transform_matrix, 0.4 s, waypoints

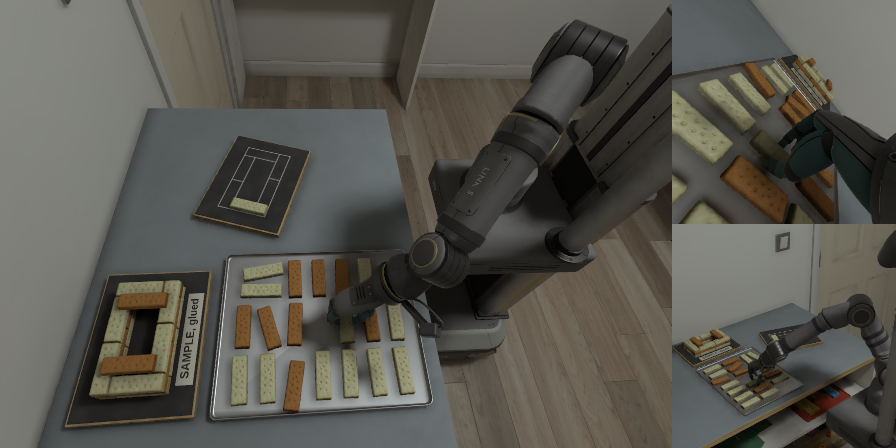R 431 317 17, 3 0 -100, 100 4 3, 10, tips 13 23 104, 13 56 105, 6 37 61. Base. Camera 498 519 631, -8 -55 -83, -100 6 6
matrix: -0.041 0.999 0.031 0.431 0.999 0.041 0.000 0.317 -0.001 0.031 -1.000 0.017; gripper: 0.010; thumb: 0.013 0.023 0.104; index: 0.013 0.056 0.105; middle: 0.006 0.037 0.061
base: 0.000 0.000 0.000

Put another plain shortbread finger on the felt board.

matrix: -0.050 0.998 0.030 0.440 0.999 0.050 0.002 0.311 0.000 0.030 -1.000 0.042; gripper: 0.000; thumb: 0.014 0.032 0.102; index: 0.014 0.048 0.103; middle: 0.006 0.037 0.057
